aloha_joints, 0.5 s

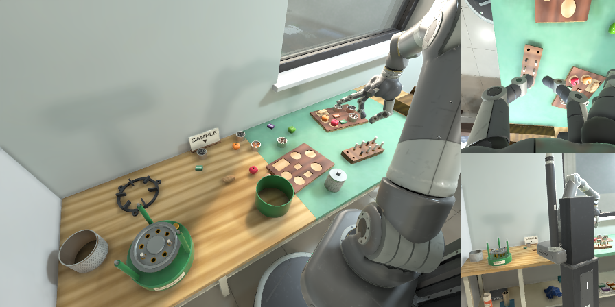R joints 64 29 -10 88 -16 76 -79, 250 -553 227, 0 1 -100, 96 -29 0, 17, tips 0 -22 176, 30 125 156, 0 19 178, -30 124 157. Torso joints 736. Camera 184 353 767, 48 -50 -72, -74 -67 -4
[1.118, 0.498, -0.167, 1.540, -0.281, 1.321, -1.383, 0.11, 0.000, -0.022, 0.176, 0.030, 0.125, 0.156, 0.000, 0.019, 0.178, -0.030, 0.124, 0.157, 0.736]

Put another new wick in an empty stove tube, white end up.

[1.153, 0.647, -0.153, 1.612, -0.163, 1.045, -1.338, 0.11, 0.000, -0.021, 0.176, 0.030, 0.125, 0.156, 0.000, 0.019, 0.178, -0.030, 0.124, 0.158, 0.736]
